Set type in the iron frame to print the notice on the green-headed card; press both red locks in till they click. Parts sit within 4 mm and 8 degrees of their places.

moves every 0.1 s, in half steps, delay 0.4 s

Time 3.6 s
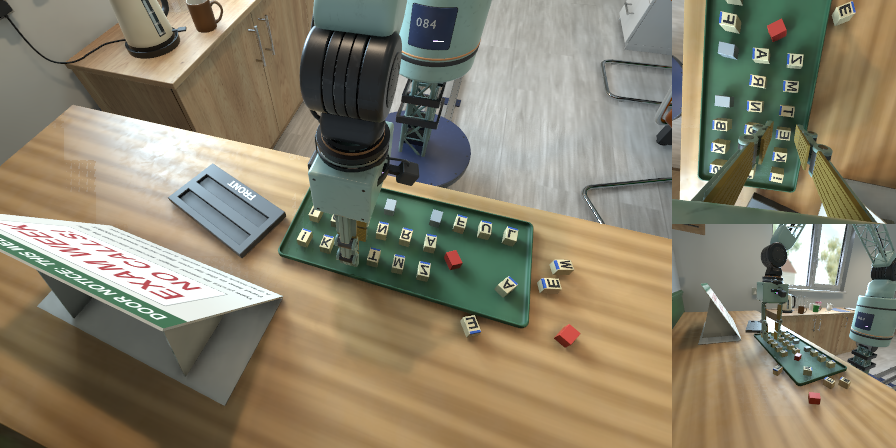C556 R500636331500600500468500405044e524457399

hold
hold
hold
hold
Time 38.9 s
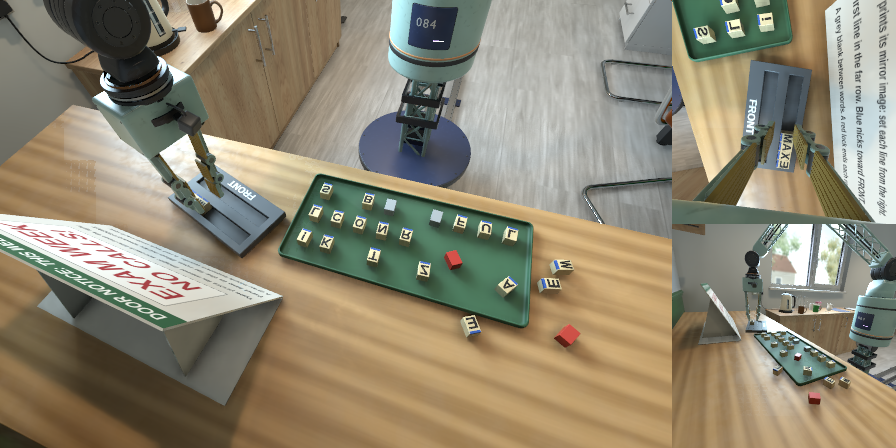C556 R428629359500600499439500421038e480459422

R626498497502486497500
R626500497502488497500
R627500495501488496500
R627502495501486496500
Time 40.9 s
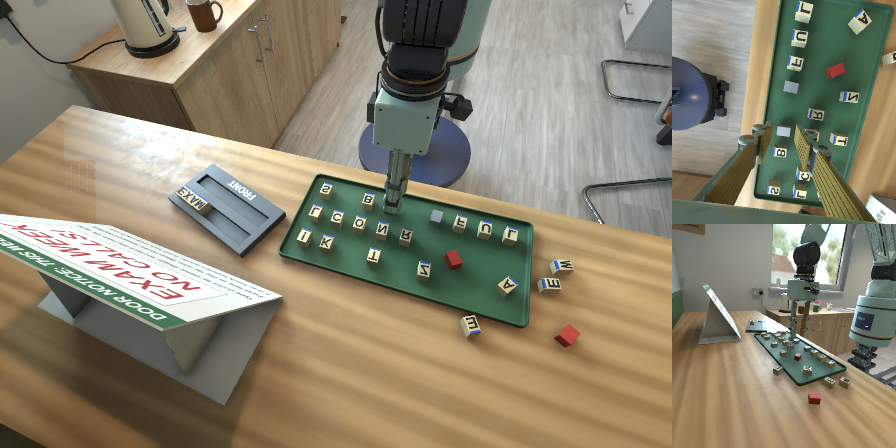C556 R521631357500600500469500405044e535441407

R500524500500498500500
R500526500500498500500
R500522500
R500514500
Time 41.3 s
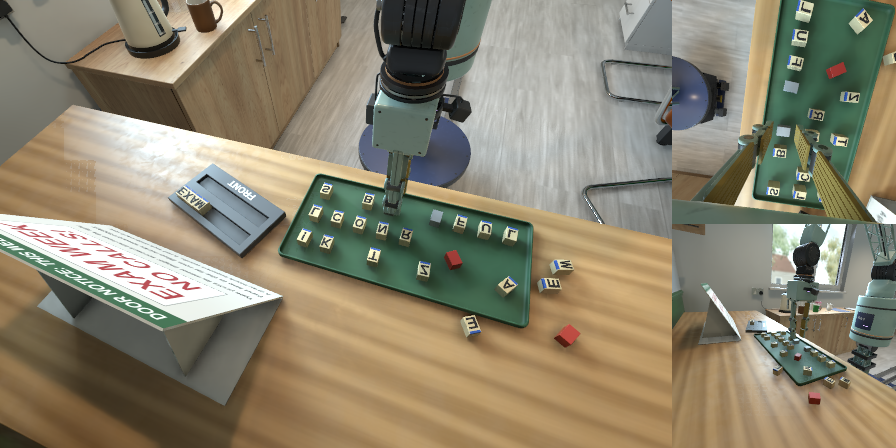C556 R521633357500600500470500405044e535441407

R500506500
hold
hold
R500500500500500500473
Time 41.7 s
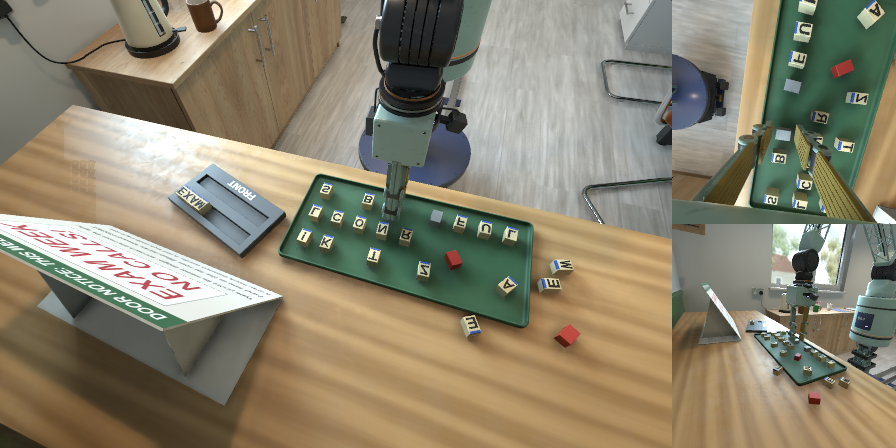C556 R521638357500600500471500404044e534445404

hold
hold
hold
hold
hold
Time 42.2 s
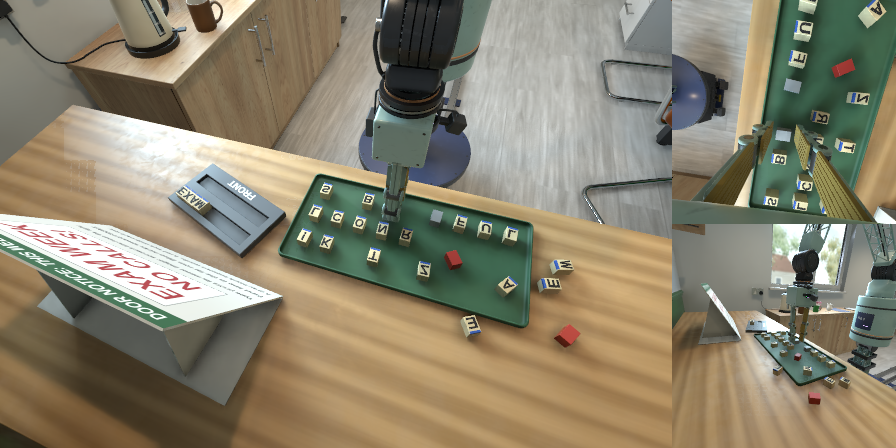C556 R521638357500600500471500404044e534446404

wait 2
R500492500
R500482500
R500470500
R496464499
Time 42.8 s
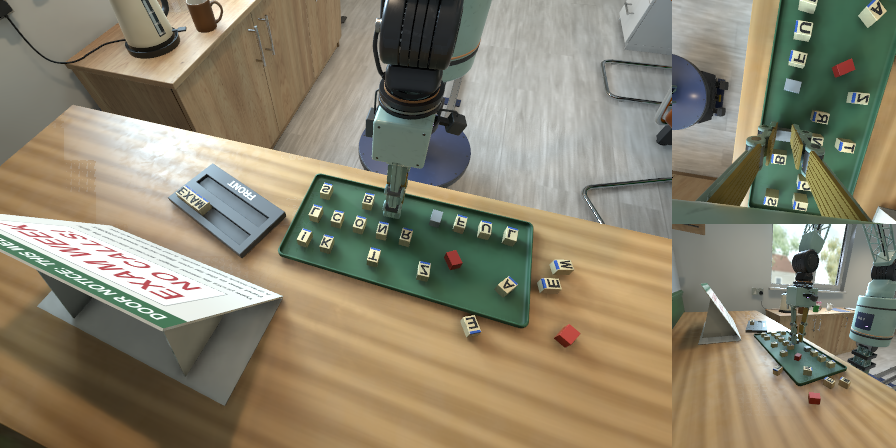C556 R521638357500600500471500404027e534446404

R480458501500502500500
R461460500500504500500
R431470501501508498500
R403480499503512499500
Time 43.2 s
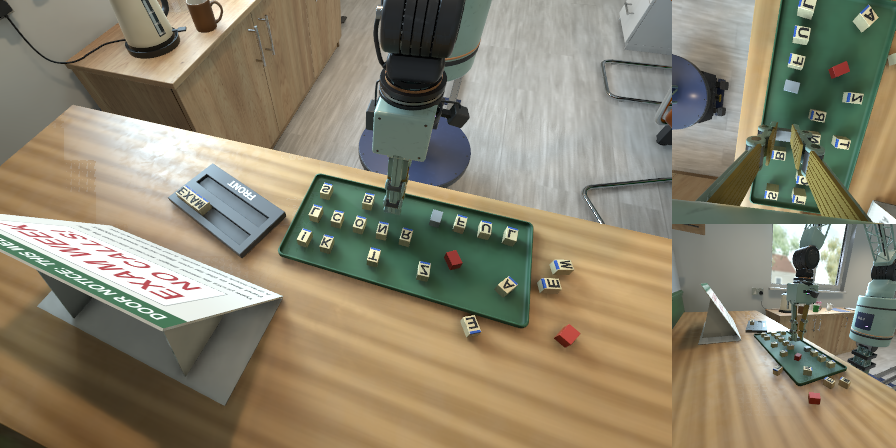C556 R521634357500600500471500404027e535443406

R384490500501514498500
R375498499499514502500
R372500500499514504500
R372500500499514504500
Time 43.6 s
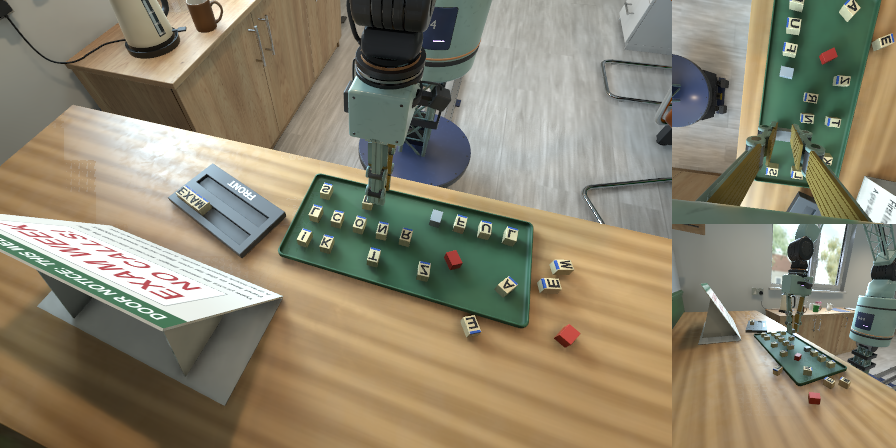C556 R510626357500600500466500406027e530438411

R372502500499514504500
R372502500499514504500
R372504500499516504500
R370504498499516504500
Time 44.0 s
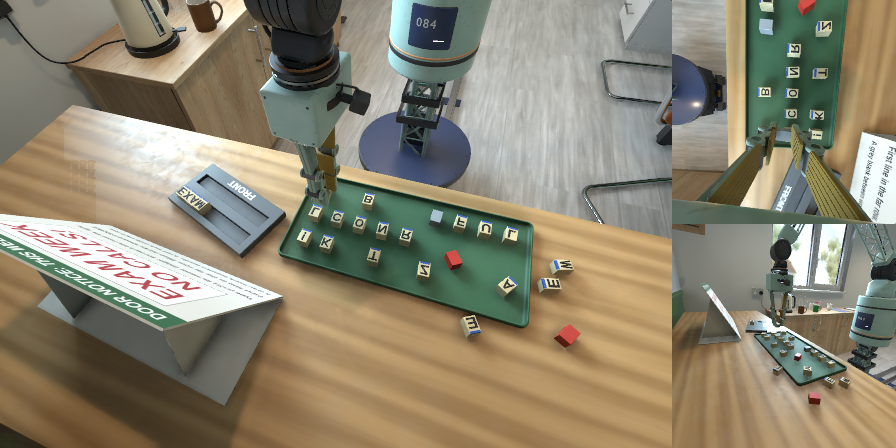C556 R483625356502600501457501410027e513442415

R373506498499514504500
R379510500498514506500
R396512499498512506500
R418512500498508506500
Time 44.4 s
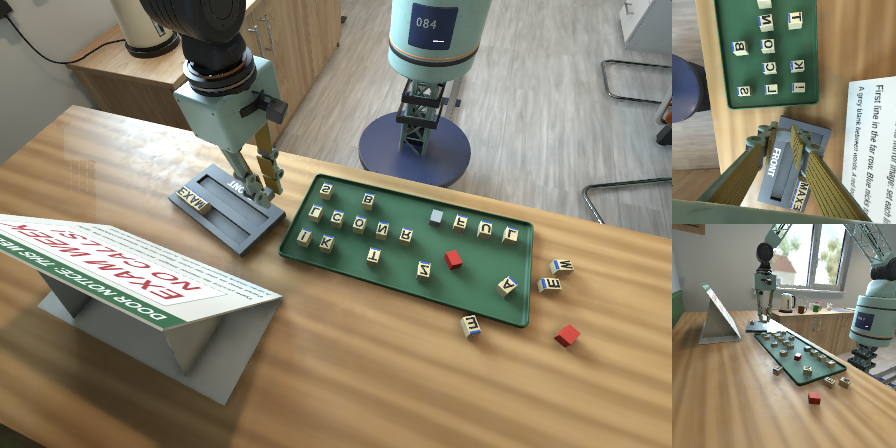C556 R455625356502600501447502415027e497449418

R451512498498506506500
R477512499
R494510498
R501508498
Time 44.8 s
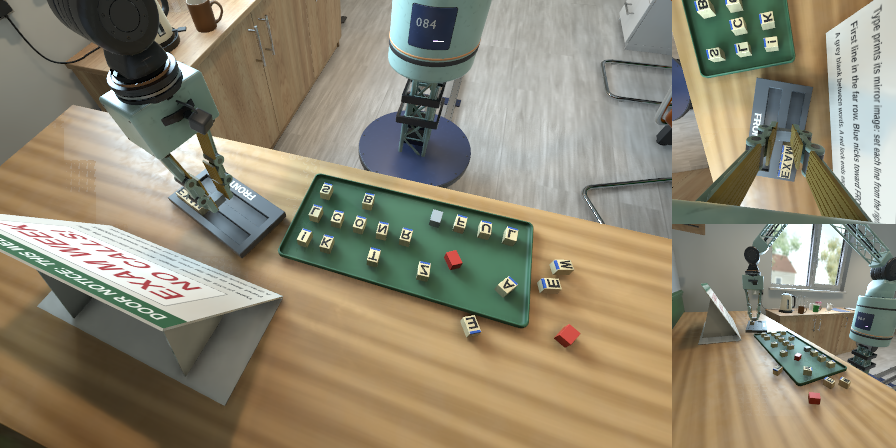C556 R431627356502600501439502421027e483458420

R503506499
hold
hold
hold
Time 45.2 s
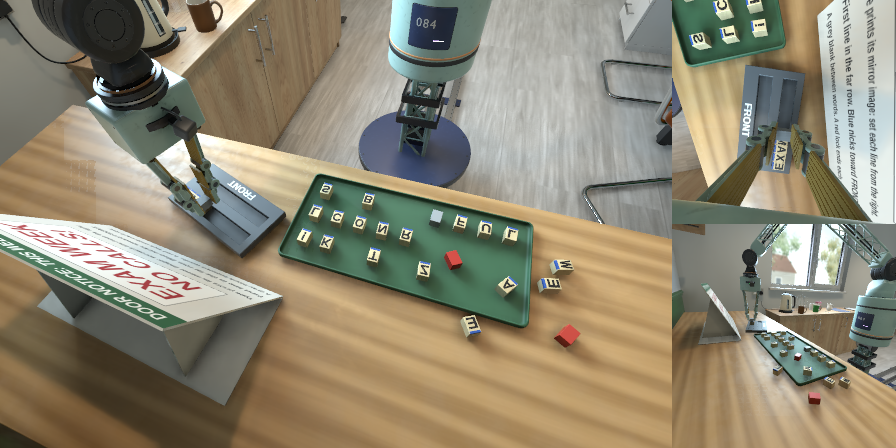C556 R426629355500600500437500422027e479462421

R500506500
R500512500
R500520500
R500522500
R500520500
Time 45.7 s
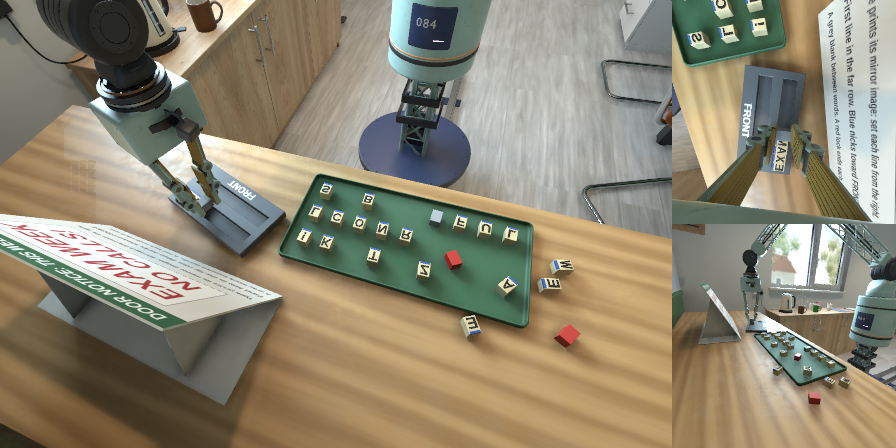C556 R426630355500600500437500422027e480462420

R500516500
R499514502
R499512502
R498506503
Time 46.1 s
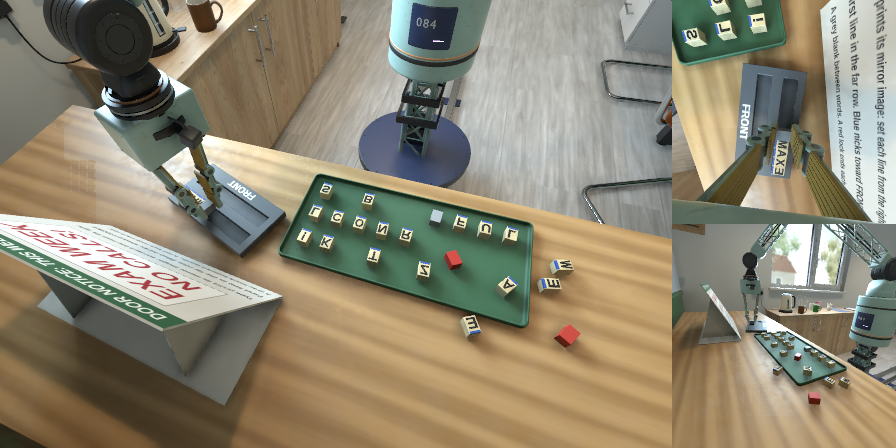C556 R426633355500600500437500422027e479465419

R495502504
hold
hold
R499500502500500500500
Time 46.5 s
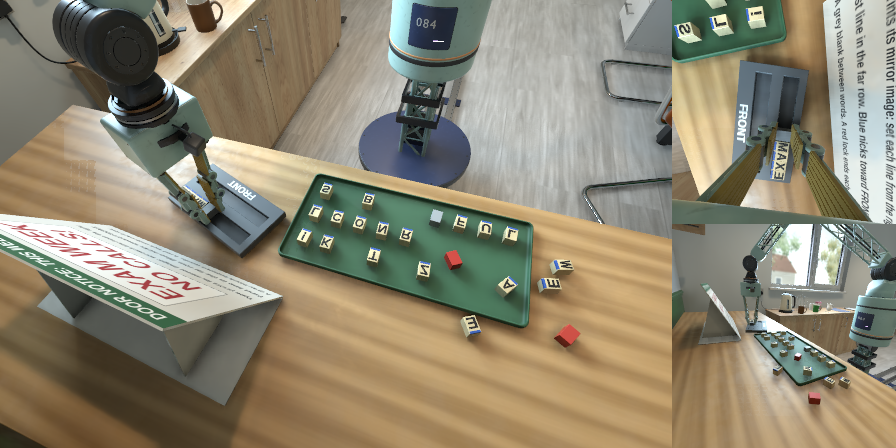C556 R426637356500600500437500422027e478467419

hold
R499500502500500500511
hold
hold
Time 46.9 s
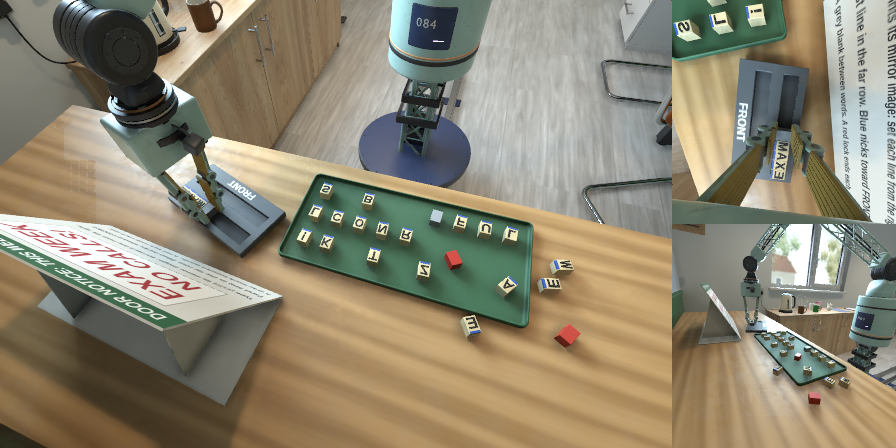C556 R426637356500600500437500422027e477467419

hold
R501500498
R501494498
R504484498
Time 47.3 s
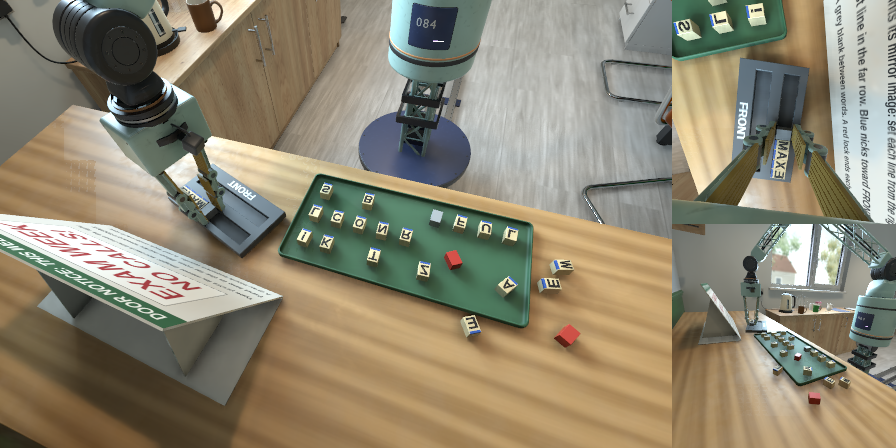C556 R425637356500600500437500422038e477467419

R507474497
R515470496500502500500
R537470492500508500500
R565472486500512500506
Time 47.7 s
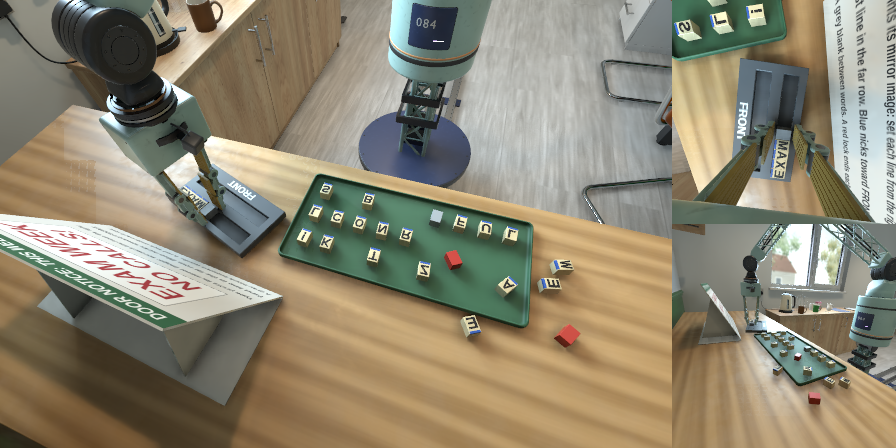C556 R425636356500600500437500422038e477466419

R593482481501516498500
R613492476501518498500
R622500474501520498500
R625500474501520498500
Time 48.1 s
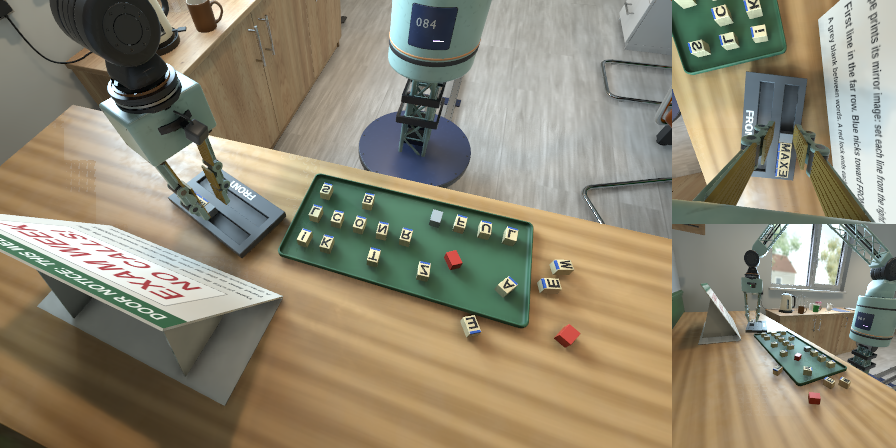C556 R431630355500600499434499424038e481461420

R625498474501520498500
R627500473502520497500
R626500475502520497500
R625500474501520496500
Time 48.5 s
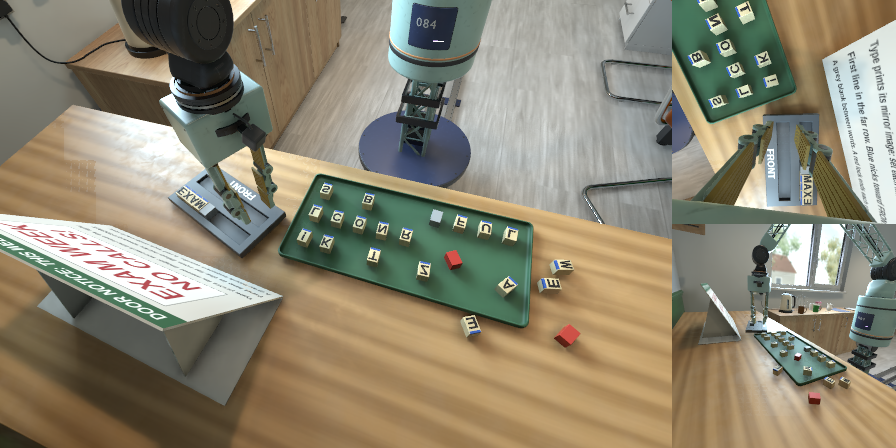C556 R456628350499600499425499434044e495454416

R625500474499520497500
R626500475499522497500
R627500473501522496500
R625500474501520496500
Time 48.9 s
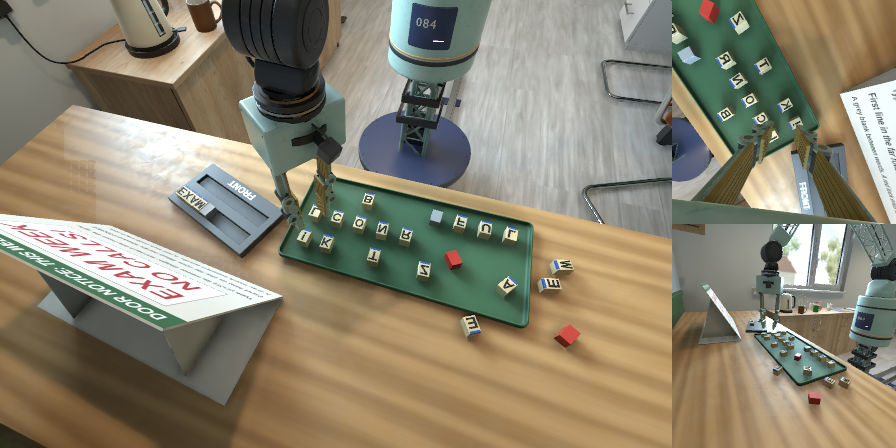C556 R483628345498600500415499447044e512449410

R625500474501520496500
R627498473499520497500
R626500472499520497500
R625500474499520497500
